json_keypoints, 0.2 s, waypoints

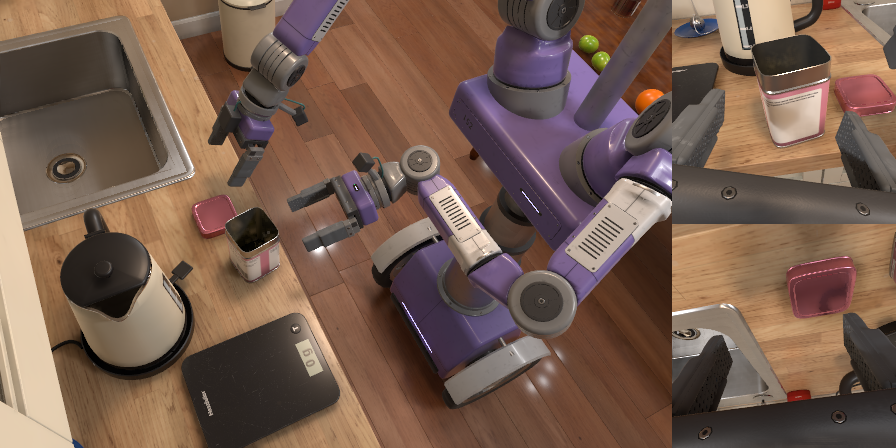R 621 -217 106, 48 0 -88, 0 100 0, 94. L 548 -39 101, 96 -8 -27, -15 -95 -26, 94. Camera 779 414 908, -30 -45 -84, -90 44 8
{"right": {"points": [564.4, -216.7, 211.4, 621.6, -273.6, 105.9, 621.4, -159.6, 105.8]}, "left": {"points": [433.1, -29.7, 134.0, 539.6, -93.6, 86.7, 556.9, 15.2, 116.3]}}

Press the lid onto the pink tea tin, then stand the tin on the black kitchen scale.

{"right": {"points": [569.7, -216.2, 204.2, 628.9, -272.7, 99.5, 628.7, -158.7, 99.9]}, "left": {"points": [436.9, -52.4, 121.5, 551.5, -106.3, 81.2, 554.1, 6.2, 99.5]}}
